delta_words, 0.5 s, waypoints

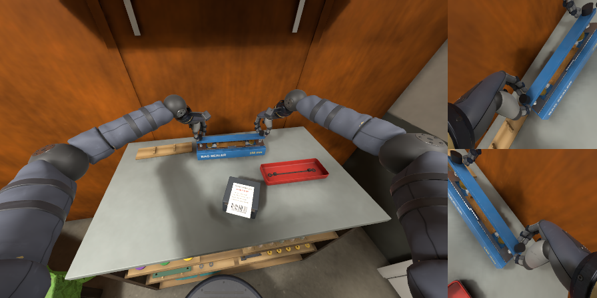R 183 426 577, 0 100 0, -52 0 86, 30, tips 15 24 124, 24 69 125, 6 69 125, -10 40 66, -21 39 60. L -111 425 544, 0 100 0, -32 0 -95, 30, tips 15 -24 125, 24 -69 126, 6 -69 125, -10 -40 66, -22 -39 60. Base. Head 0 43. Camera 547, 0 68 73, 100 0 0

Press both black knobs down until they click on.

R right 0 close 26t501511498i500491499m500490498r500500499l500499499 L right 0 tipaway 0 close 27t501485498i499511499m500509499r500500500l500499499 B500500499 E501500
